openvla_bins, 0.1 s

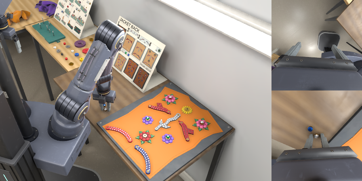R -161 95 1479, 0 74 68, 97 16 -17, 27. L -668 -222 1465, 0 74 67, 96 20 -21, 110. Base. Camera 1086, 0 -74 -68

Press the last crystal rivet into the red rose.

128 128 128 128 128 128 0 128 128 128 128 128 128 255 128 128 128
